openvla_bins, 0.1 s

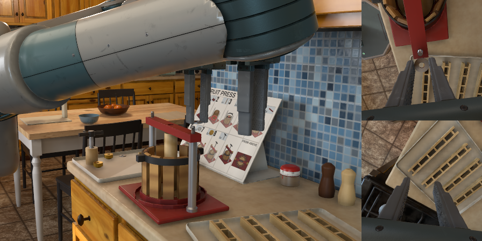R 134 11 809, -1 98 18, 58 -14 80, 44. L 40 -6 1042, -1 98 18, 89 -7 46, 27. Base. Camera 443, 1 -98 -18

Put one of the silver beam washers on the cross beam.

128 128 128 128 128 128 88 126 129 132 128 128 128 42 128 128 128
